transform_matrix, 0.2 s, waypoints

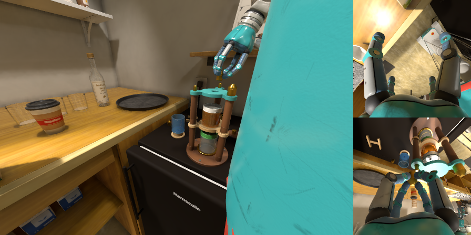R 219 -503 273, 36 20 -91, 20 94 29, 17, tips 0 -14 123, 15 0 124, 0 16 123, -15 0 123. L 477 104 288, 0 0 -100, 0 -100 0, 126, tips 0 73 123, 73 0 123, 0 -73 123, -73 0 123. Base. Head -58 25. Camera 125 -78 304, 48 -77 -42, -85 -53 0
right matrix: -0.911 0.204 0.358 0.219 0.289 0.936 0.201 -0.503 -0.295 0.286 -0.912 0.273; gripper: 0.017; thumb: 0.000 -0.014 0.123; index: 0.015 0.000 0.124; middle: 0.000 0.016 0.123; ring: -0.015 0.000 0.123
left matrix: 1.000 0.000 -0.001 0.477 0.000 -1.000 0.000 0.104 -0.001 0.000 -1.000 0.288; gripper: 0.126; thumb: 0.000 0.073 0.123; index: 0.073 0.000 0.123; middle: 0.000 -0.073 0.123; ring: -0.073 0.000 0.123
base: 0.000 0.000 0.000
head: -1.010 0.436

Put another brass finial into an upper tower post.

right matrix: -0.911 0.208 0.356 0.213 0.293 0.935 0.203 -0.495 -0.290 0.289 -0.912 0.276; gripper: 0.002; thumb: 0.000 -0.005 0.119; index: 0.001 0.000 0.117; middle: 0.000 0.005 0.118; ring: -0.002 0.000 0.117
